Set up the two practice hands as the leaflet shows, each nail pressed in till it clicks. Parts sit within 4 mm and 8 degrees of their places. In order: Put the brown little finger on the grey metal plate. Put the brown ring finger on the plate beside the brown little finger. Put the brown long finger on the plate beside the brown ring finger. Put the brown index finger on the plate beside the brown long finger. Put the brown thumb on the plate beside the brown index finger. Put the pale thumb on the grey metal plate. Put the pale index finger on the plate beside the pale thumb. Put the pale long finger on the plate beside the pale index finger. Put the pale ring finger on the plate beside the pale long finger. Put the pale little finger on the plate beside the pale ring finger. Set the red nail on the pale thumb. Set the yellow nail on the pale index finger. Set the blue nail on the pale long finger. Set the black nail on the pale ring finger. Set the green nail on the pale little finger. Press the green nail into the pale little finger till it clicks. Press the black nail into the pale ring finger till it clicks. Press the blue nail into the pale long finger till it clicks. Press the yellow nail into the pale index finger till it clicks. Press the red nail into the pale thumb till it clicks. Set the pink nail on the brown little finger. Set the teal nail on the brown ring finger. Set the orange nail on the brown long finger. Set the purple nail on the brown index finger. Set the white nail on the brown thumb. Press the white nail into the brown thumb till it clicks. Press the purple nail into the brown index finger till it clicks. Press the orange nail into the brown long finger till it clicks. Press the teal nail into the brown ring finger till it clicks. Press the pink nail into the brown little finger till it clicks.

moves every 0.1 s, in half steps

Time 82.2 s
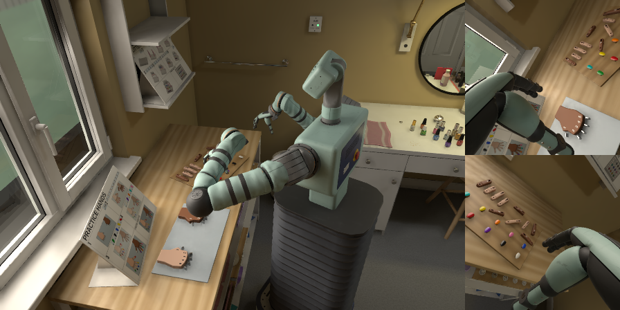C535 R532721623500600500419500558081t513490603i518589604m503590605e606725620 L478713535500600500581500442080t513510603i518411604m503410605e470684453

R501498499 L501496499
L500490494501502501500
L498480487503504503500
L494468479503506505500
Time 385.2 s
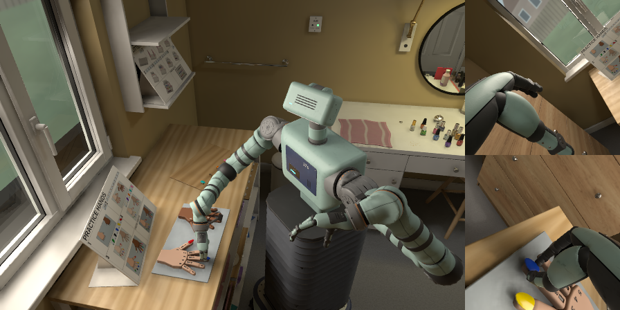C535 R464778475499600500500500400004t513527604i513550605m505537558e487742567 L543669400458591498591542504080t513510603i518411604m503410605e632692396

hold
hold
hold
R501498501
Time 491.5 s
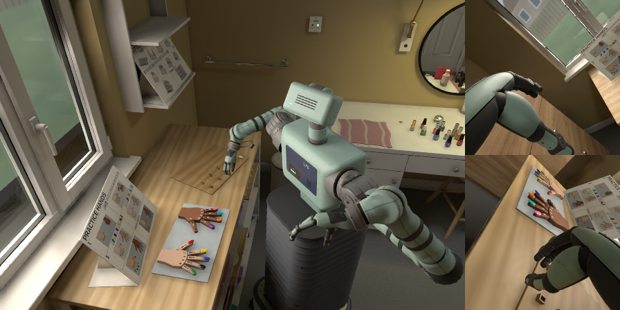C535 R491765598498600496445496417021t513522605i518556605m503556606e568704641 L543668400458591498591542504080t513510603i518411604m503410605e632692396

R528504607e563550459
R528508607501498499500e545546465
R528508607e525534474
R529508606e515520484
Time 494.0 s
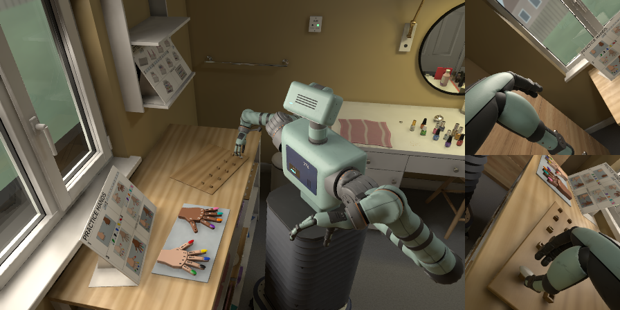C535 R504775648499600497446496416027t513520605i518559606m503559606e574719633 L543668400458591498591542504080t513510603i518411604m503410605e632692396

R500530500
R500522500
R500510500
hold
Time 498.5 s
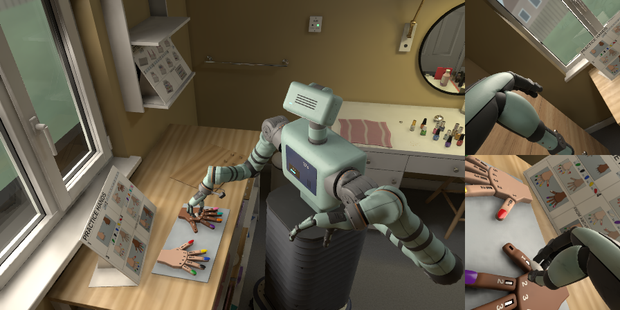C535 R452770524497600499409497458010t512528605i517551605m503551606e516757590 L543669400458591498591542504080t513510603i518411604m503410605e632692396

R492510431500508500500
R496508451500506500500
R497504468499504501500
R499500486
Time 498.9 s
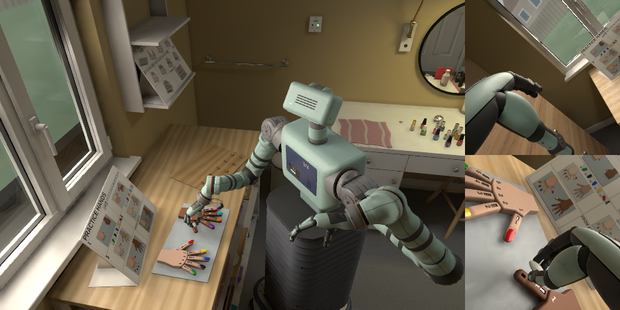C535 R451772514497600499408497462010t512528605i517551605m503551606e513758579 L543669400458591498591542504080t513510603i518411604m503410605e632692396

R501498499
hold
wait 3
R502498504
hold
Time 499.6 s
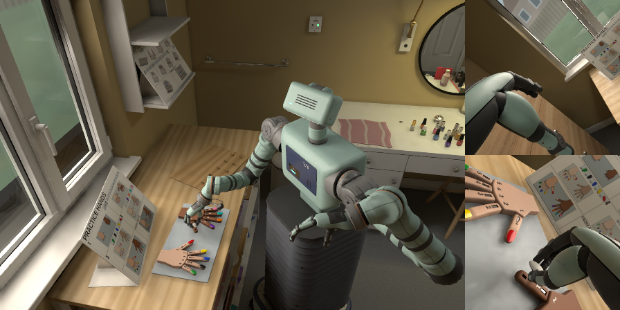C535 R451772514497600499408496462010t512528605i517551605m503551606e514758579 L543669400458591498591542504080t513510603i518411604m503410605e632692396

R502498504
hold
hold
R501502501500498500500
R503508503500496500500t501506499
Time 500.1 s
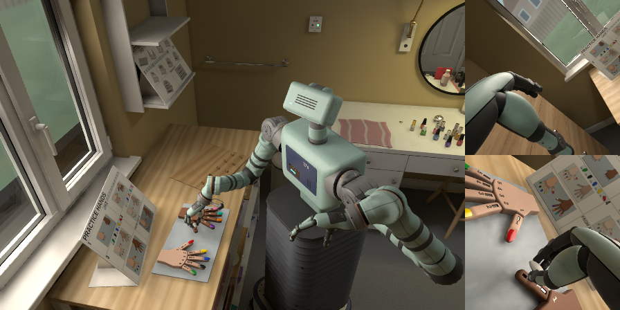C535 R451772514497600499408497461010t512528605i517551605m503551606e514758579 L543669400458591498591542504080t513510603i518411604m503410605e632692396

R504514504500496500500
R503516503500496500500
R503514503
R503512503
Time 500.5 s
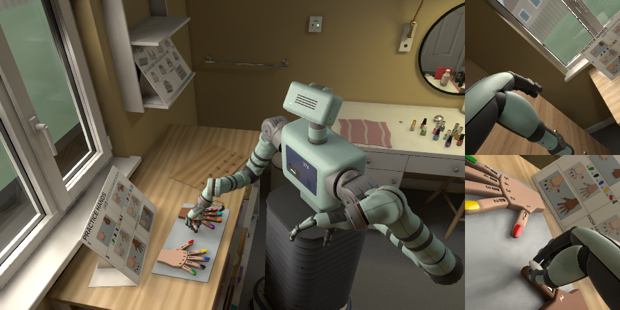C535 R452776514497600499409497459010t512528605i517551605m503551606e515758581 L543669400458591498591542504080t513510603i518411604m503410605e632692396

R501508501
R500504503
R500502503
hold
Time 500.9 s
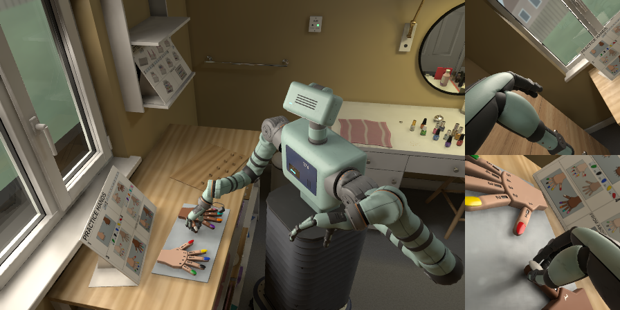C535 R452778514497600499409497459010t512528605i517551605m503551606e515758582 L543669400458591498591542504080t513510603i518411604m503410605e632692396

hold
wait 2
R500498500
hold
R500500503
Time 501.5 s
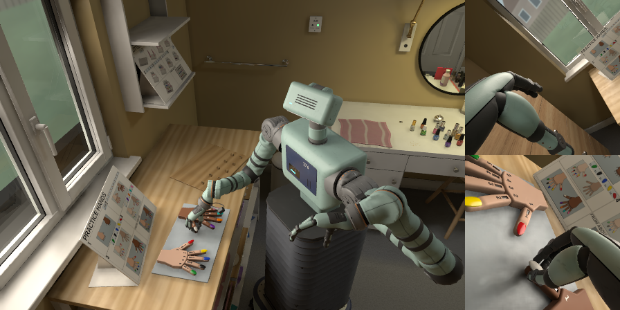C535 R452778514497600499409497459010t512528605i517551605m503551606e515758581 L543669400458591498591542504080t513510603i518411604m503410605e632692396

hold
R500500503
hold
hold
hold
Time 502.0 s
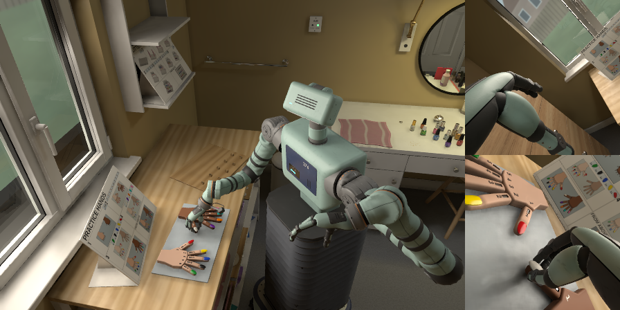C535 R452778514497600499409497459010t512528605i517551605m503551606e515758582 L543669400458591498591542504080t513510603i518411604m503410605e632692396

R501500501
hold
hold
hold
Rt500503499i500499500m500499499
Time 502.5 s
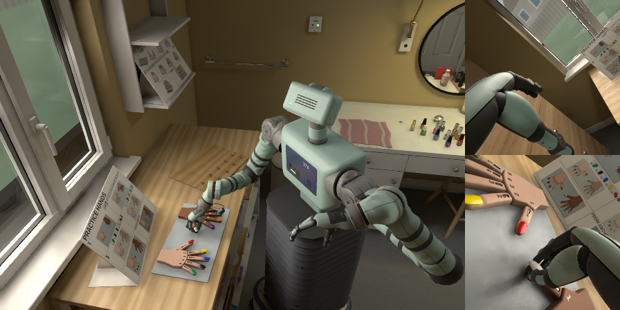C535 R452779514497600499409497459010t512528605i517551605m503551606e515759582 L543669400458591498591542504080t513510603i518411604m503410605e632692396

Rt501500500i500499500m500499500
Rt500499500i500501500m500501500
R500498503t500498500i500502500m500502500
Rt500498500i500503500m500503500
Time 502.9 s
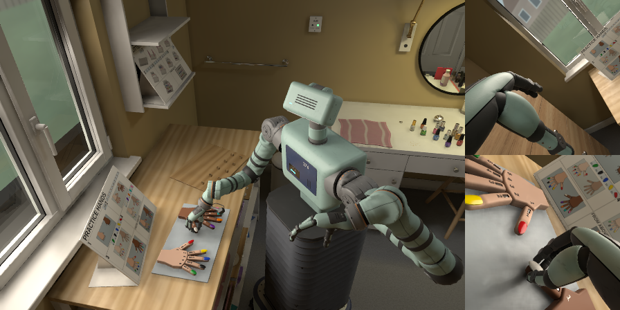C535 R452779514497600499409497459013t512527605i517552605m503552606e515758582 L543669400458591498591542504080t513510603i518411604m503410605e632692396

Rt500497500i500503500m500503500
Rt500495500i500503500m500503500
Rt500497500
Rt501498499i500501500
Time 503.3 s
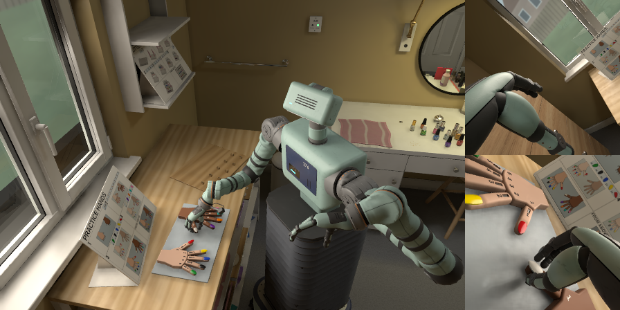C535 R452779514497600499409497459021t512522605i517556605m503556606e515758582 L543669400458591498591542504080t513510603i518411604m503410605e632692396

Rt501500499
Rm501500500
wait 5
R501488501
R501476501
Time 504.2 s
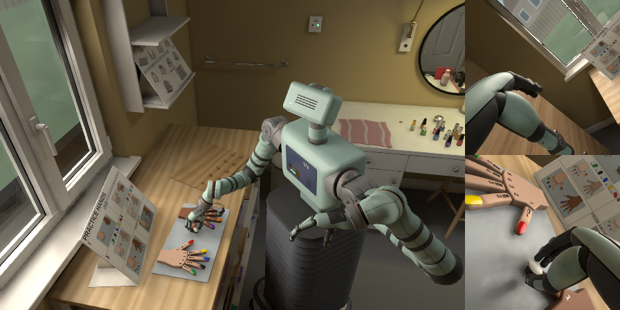C535 R452778514497600499409497459021t513523604i517556605m504556606e515759581 L543669400458591498591542504080t513510603i518411604m503410605e632692396

R500466503
R500460503
R500464503
R501472501
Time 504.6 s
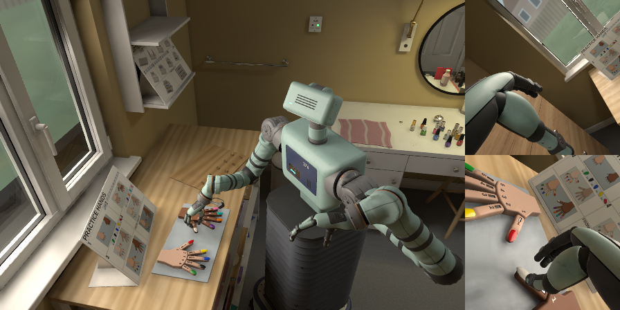C535 R452771514497600499409497459021t513523604i517556605m504556606e514758579 L543669400458591498591542504080t513510603i518411604m503410605e632692396

R501484501
hold
hold
hold
Rt503502500i501504500
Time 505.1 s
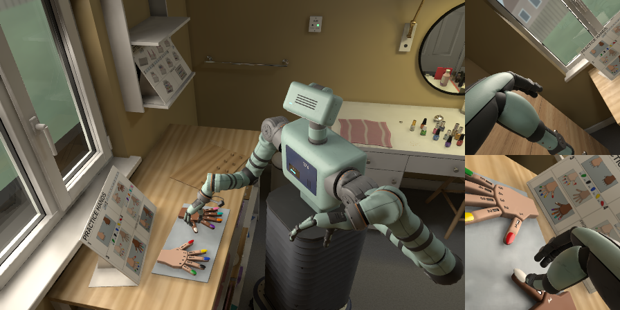C535 R452769514497600499409497459021t513523604i517556605m504556606e513758578 L543669400458591498591542504080t513510603i518411604m503410605e632692396

Rt523513498i501516501m499510503
Rt539528487i503541493m499537502
Rt538542474i504553481m500553493
Rt517548464i503543479m501557478
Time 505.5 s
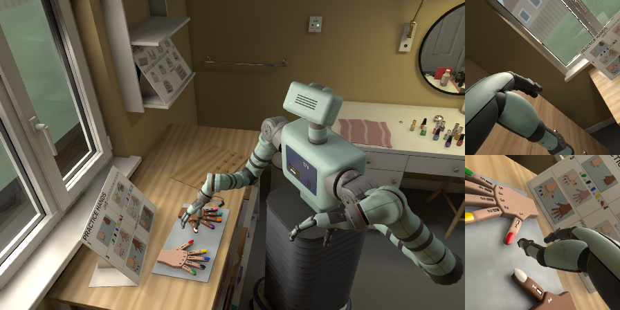C535 R452769514497600499409497459035t556555588i521604596m503600605e513758578 L543669400458591498591542504080t513510603i518411604m503410605e632692396

Rt496541467i502524483m501537479
Rt489525481
Rt495508493i499500500m500504496
Rt497495505i494482515m499482512
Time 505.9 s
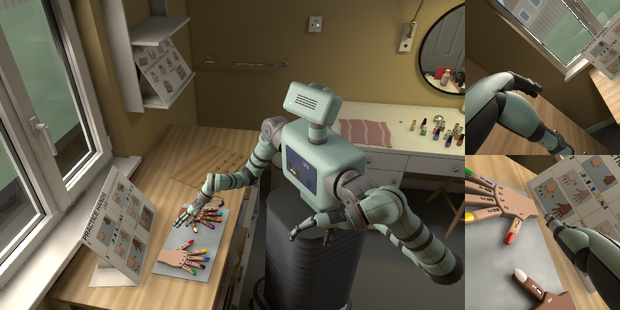C535 R452769514497600499409497459023t550586563i521617586m504626589e513758578 L543669400458591498591542504080t513510603i518411604m503410605e632692396

Rt495482511i492454524m499441516
Rt486471510i494433518m501417488
Rt476464502i498445507m502434464
Rt477469496i500468498m502469463
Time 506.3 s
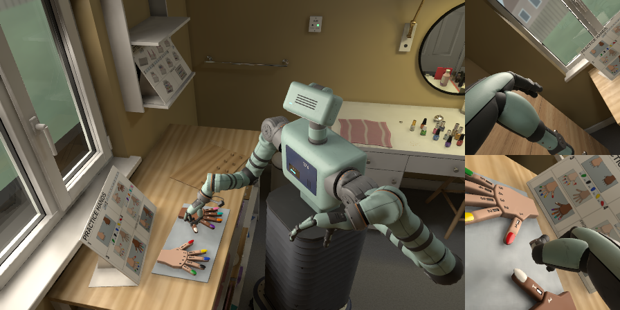C535 R452769514497600499409497459000t532554573i514551607m505539576e513758578 L543669400458591498591542504080t513510603i518411604m503410605e632692396

Rt484479495i500489498
Rt491489497i500496499m500498494
Rt497497499m500500496
R502498504499500501500t497498498i501495499
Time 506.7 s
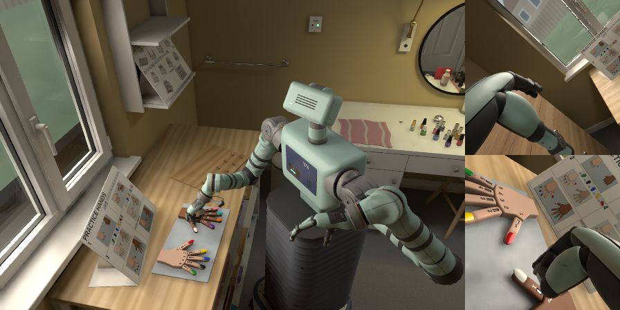C535 R452769514497600499409496459000t520539569i514544606m505537564e513758578 L543669400458591498591542504080t513510603i518411604m503410605e632692396

R502500504496502504500
R502502504492504506500i500497499
R500504506489506509500
R502506507488508513500
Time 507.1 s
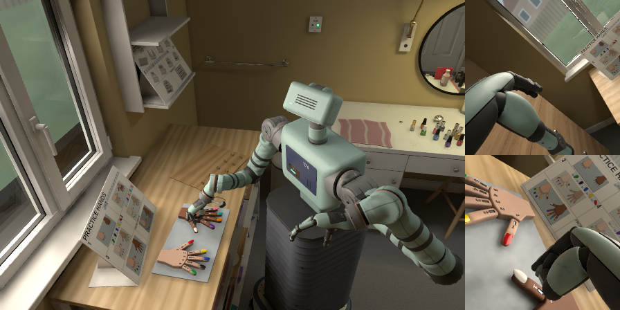C535 R452770514490599493408489463000t518538567i514540605m505537563e516759581 L543669400458591498591542504080t513510603i518411604m503410605e632692396

R503506508487510515500
R503506508485510516500
R503506505488508516500
R502506504491506513500
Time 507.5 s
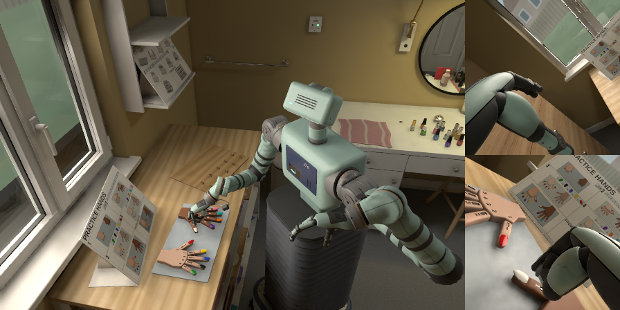C535 R452772515478596485408474471000t518538567i514540605m505537563e522760586 L543668400458591498591542504080t513510603i518411604m503410605e632692396

R502504504492504509500e511500515
R502502504496502504500
R500500503499502501500
hold
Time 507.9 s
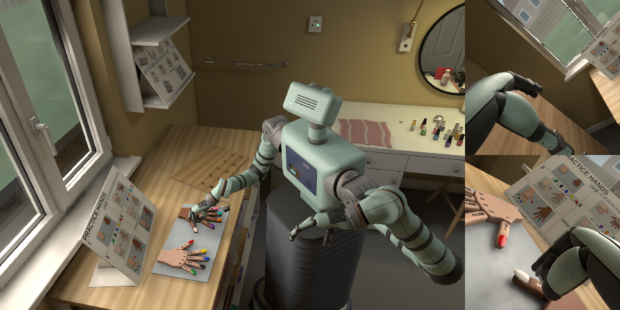C535 R452772515475595483408471473000t518538567i514540605m505537563e524760588 L543669400458591498591542504080t513510603i518411604m503410605e632692396

hold
R503504503500502500500
R504512501500504500500
R501516501499504501500
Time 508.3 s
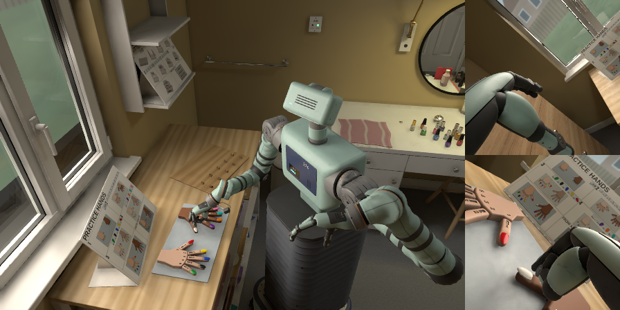C535 R452775515474595484408471475000t518538567i514540605m505537563e525760587 L543669400458591498591542504080t513510603i518411604m503410605e632692396

R501516501499504501500
R501512501500502500500
R500508503
R500506503
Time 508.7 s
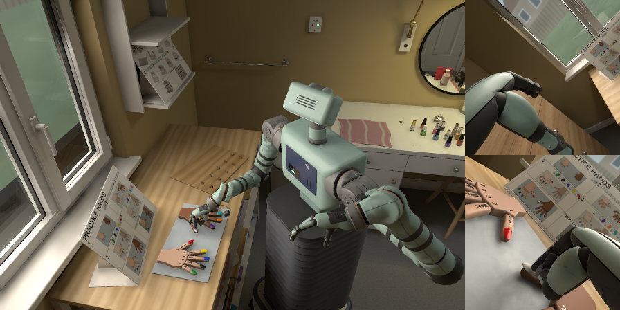C535 R452777515474595484407470476000t518538567i514540605m505537563e526761587 L543669400458591498591542504080t513510603i518411604m503410605e632692396

R501506501
R503510503
R500512503
R499516501
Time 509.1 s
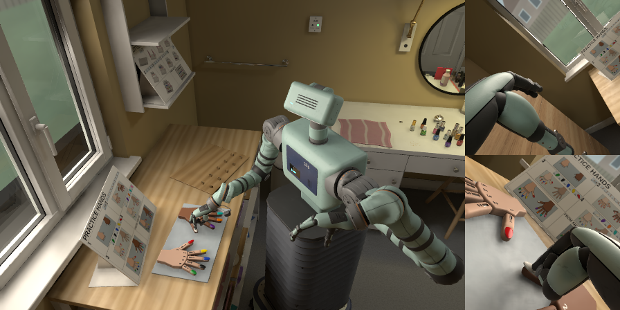C535 R452778515473595483408470476000t518538567i514541605m505537563e527761588 L544669400458591498591542504080t513510603i518411604m503410605e632692396

R499518501
hold
Ri500498499
hold
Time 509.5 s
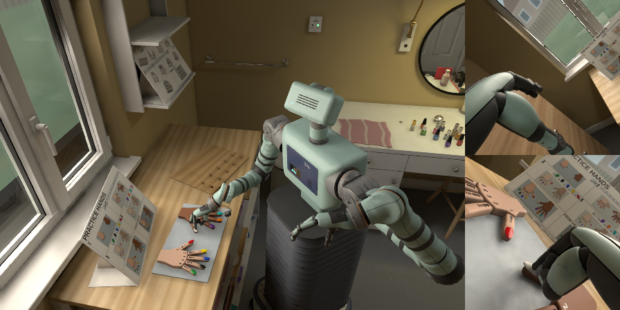C535 R453778515473595483408469476000t518538567i514542605m505537563e527761588 L544668400458591498591542504080t513510603i518411604m503410605e632692396

hold
R497494503i501495498
R497474503i501495499e491498495
R497466500e488498495
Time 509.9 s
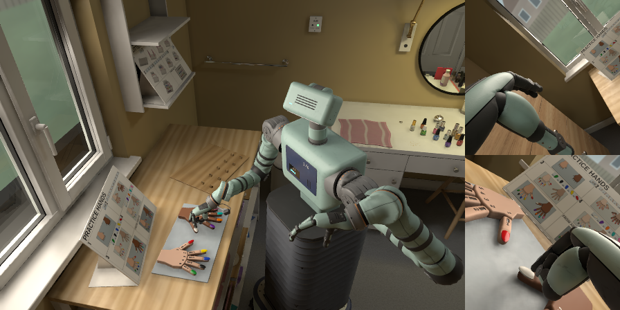C535 R452775515474595484407470476000t518538567i515538604m505537563e526761587 L543669400458591498591542504080t513510603i518411604m503410605e632692396

R501474501i500500501
R503484503i499502501
hold
hold
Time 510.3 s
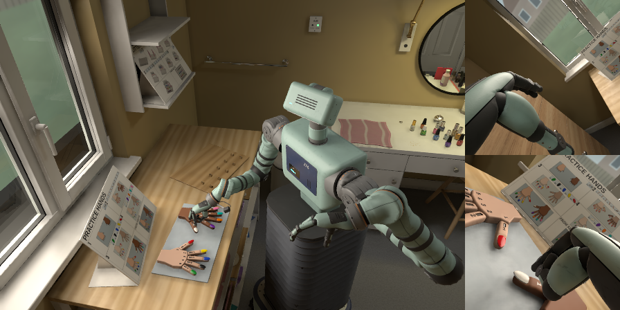C535 R452772515474595484407470476000t517538567i515540604m505537563e525761587 L543668400458591498591542504080t513510603i518411604m503410605e632692396

hold
R501500501503498497500
R503500503504496493500
R504500504506496490500
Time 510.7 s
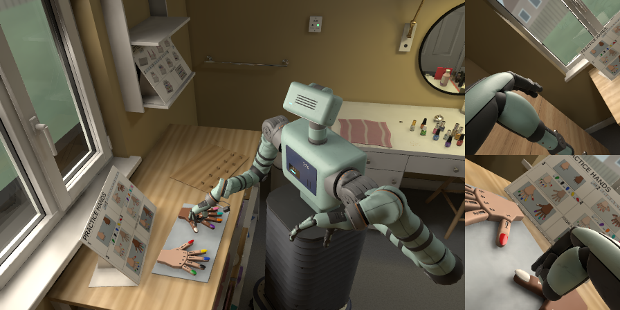C535 R453773515478596486407475474000t517538567i514540605m505537563e524761586 L543668400458591498591542504080t513510603i518411604m503410605e632692396

R507502504510494485500
R509504505512492481500
R507506504513490479500
R507506504513490482500
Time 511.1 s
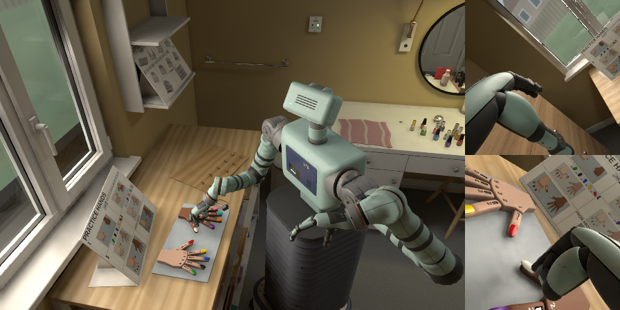C535 R455775516492599494406490466000t517538567i514540605m505537563e521760583 L543669400458591498591542504080t513510603i518411604m503410605e632692396

R507502504512492484500
R504500504508494488500
R503502503507496493500
R503500503
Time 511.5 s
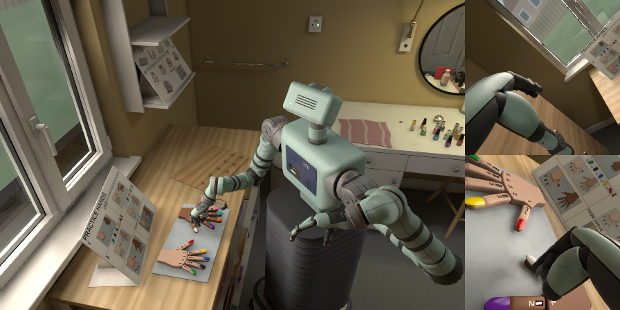C535 R456775516500600500407500462000t517538567i514540605m505537563e519760580 L543669400458591498591542504080t513510603i518411604m503410605e632692396

hold
hold
R500502503
R500508503
R500512503
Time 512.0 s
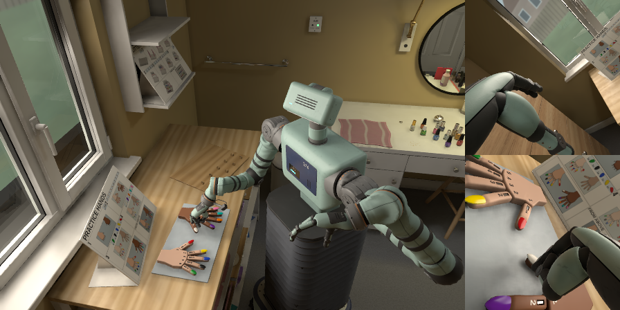C535 R456776516500600500407500462000t517538567i514540605m505537563e519760580 L543669400458591498591542504080t513510603i518411604m503410605e632692396

R501512501
R501510501
R500510503
R496506502
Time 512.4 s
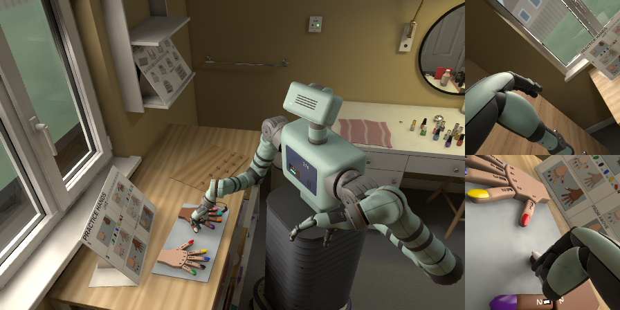C535 R456779516500600500407500462000t517538567i514540605m505537563e520760581 L543669400458591498591542504080t513510603i518411604m503410605e632692396

R493502499
hold
hold
hold
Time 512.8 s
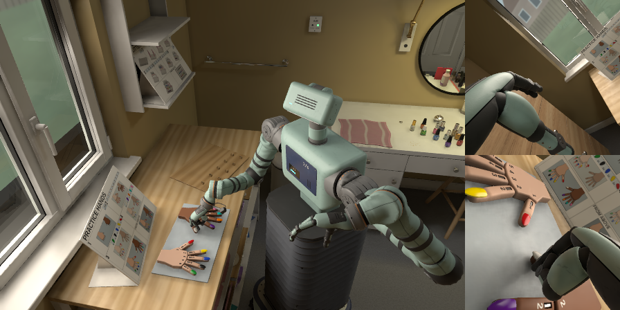C535 R455780516500600500407500462000t517538567i514540605m505537563e519760581 L543669400458591498591542504080t513510603i518411604m503410605e632692396

hold
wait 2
R503486503
R503476503e491498498
R493468499
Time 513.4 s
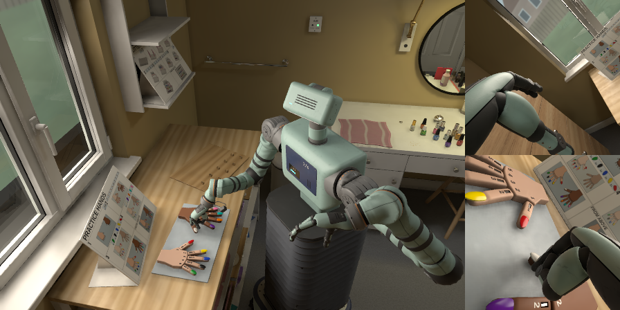C535 R455778516500600500407500462000t517538567i514540605m505537563e518760581 L543669400458591498591542504080t513510603i518411604m503410605e632692396

R484464497
R481470494
R483480495
R491488498
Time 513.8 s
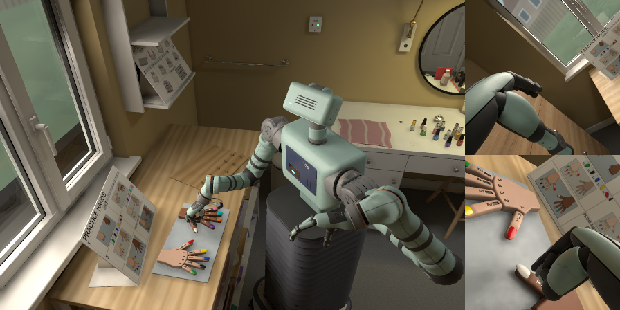C535 R451772514500600500407500462000t517538567i514540605m505537563e514759577 L543669400458591498591542504080t513510603i518411604m503410605e632692396

hold
hold
R509498505497500503500
R515498508496502504500
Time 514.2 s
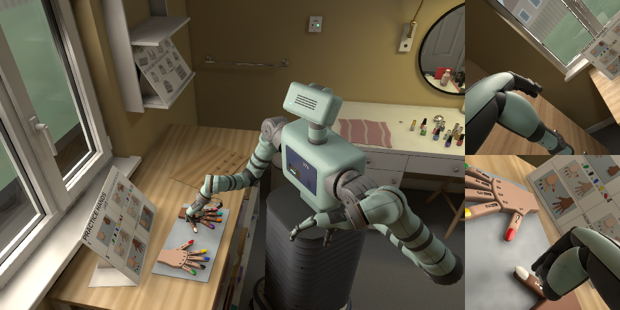C535 R452771515499600499407499462000t517538567i514540605m505537563e514759577 L543669400458591498591542504080t513510603i518411604m503410605e632692396

R523498510493504507500
R530498511489506512500
R539500513487508515500
R546500514487508518500
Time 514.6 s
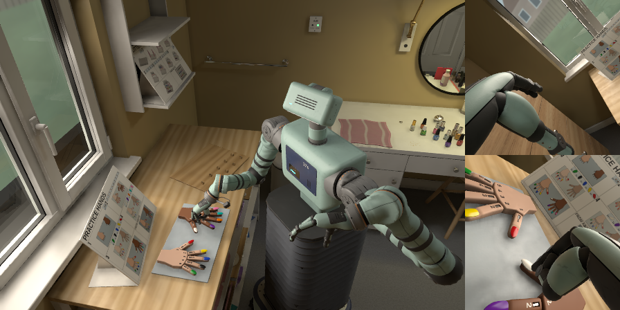C535 R458771516490599492406488467000t517538567i514540605m505537563e523761583 L543669400458591498591542504080t513510603i518411604m503410605e632692396

R549500517487510518500
R548502515487510518500
R540508512490506515500e549494538
R532514509494504510500e535492533
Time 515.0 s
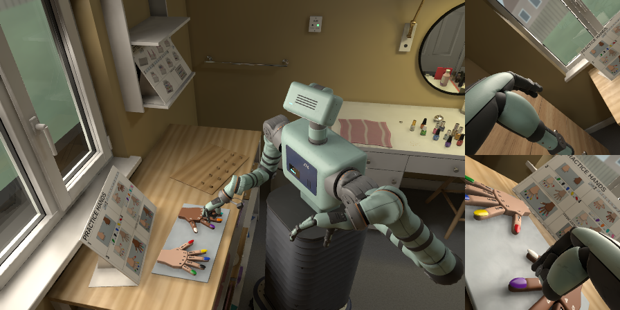C535 R468772519477596484407473475000t517538567i514540605m505537563e536761592 L543668400458591498591542504080t513510603i518411604m503410605e632692396

R517520507
R506522505
R502516504
R500508503
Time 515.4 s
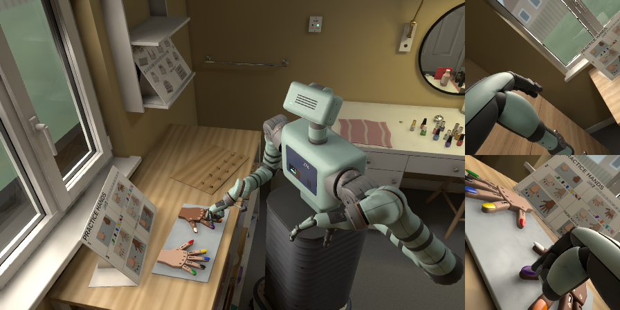C535 R470777520475595484407471476000t517538567i514540605m505537563e540760595 L543669400458591498591542504080t513510603i518411604m503410605e632692396

R500506503
R500506503
R500510503
R499514501
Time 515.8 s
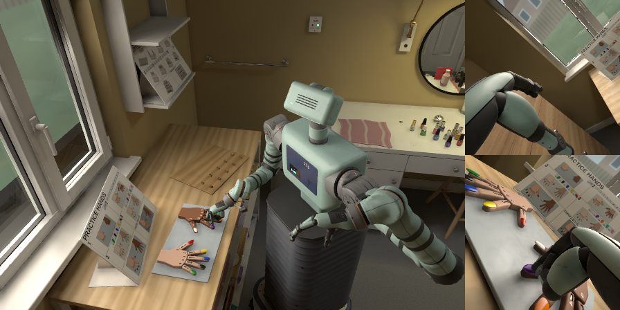C535 R470777520474595483408471476000t517538567i514541605m505537563e540760595 L544668400458591498591542504080t513510603i518411604m503410605e632692396

R499516501
R499518501
hold
hold
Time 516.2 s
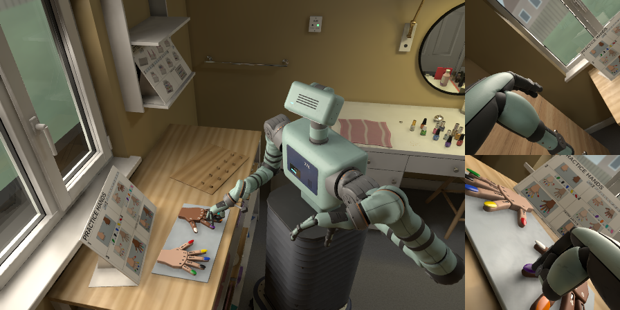C535 R470778520473595483408470476000t517538567i514541605m505537563e540760595 L544668400458591498591542504080t513510603i518411604m503410605e632692396

R496518502
hold
R496514502
R496494502
R496474502i500498499
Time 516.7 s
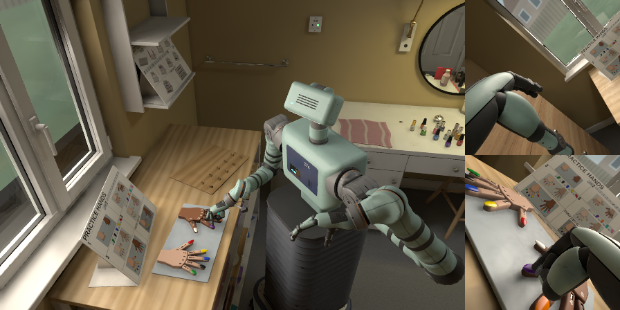C535 R470777520474595483407471476000t517538567i514541605m505537563e540760595 L544669400458591498591542504080t513510603i518411604m503410605e632692396

R497466500
R501474501
hold
Ri500501501
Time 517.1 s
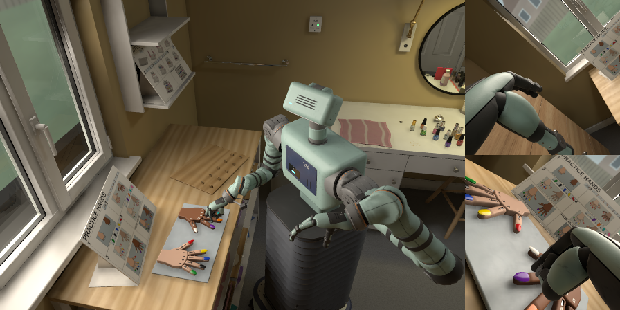C535 R470772519475595484407471476000t517538567i515539604m505537563e540761593 L543669400458591498591542504080t513510603i518411604m503410605e632692396

R500496503
hold
hold
R499498501501496499500
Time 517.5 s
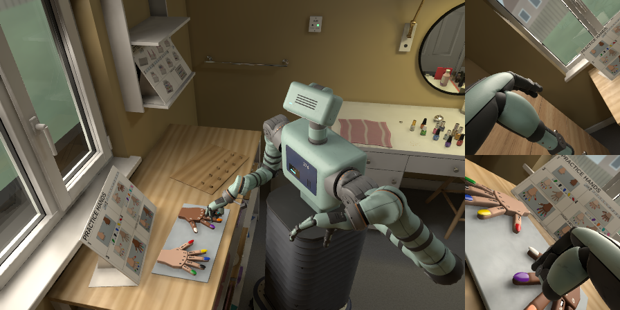C535 R470772519475595484407472475000t517538567i515540605m505537563e540761593 L543669400458591498591542504080t513510603i518411604m503410605e632692396

R499498501503492497500
R499500501502486494500e473492519
R497500497502480494500
R494500498507476493500
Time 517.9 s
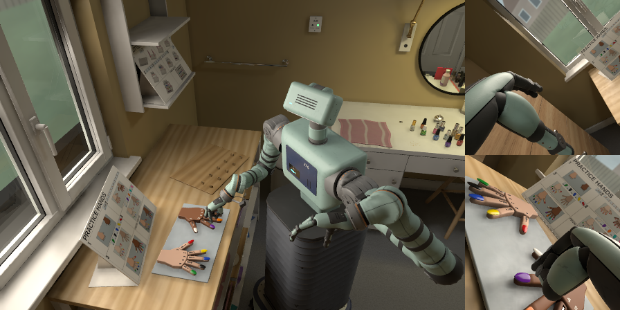C535 R469773519481597484410476463000t517538567i515540605m505537563e534759596 L543669400458591498591542504080t513510603i518411604m503410605e632692396

R494500498508472491500
R496502496509470490500
R496502496509468490500
R496500496509468492500
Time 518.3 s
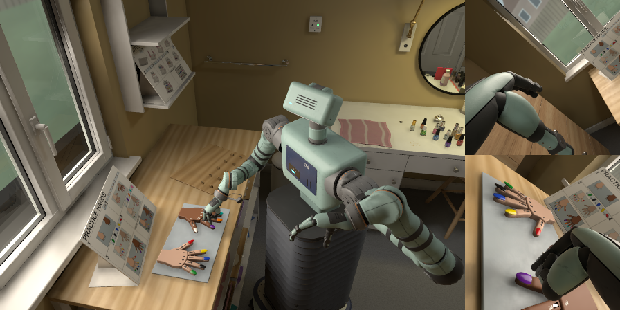C535 R468774518491599488420486442000t517538567i515540605m505537563e523755600 L543669400458591498591542504080t513510603i518411604m503410605e632692396

R496500496509468492500
R496502496511468491500
R496502496511470494500
R496500496510474495500
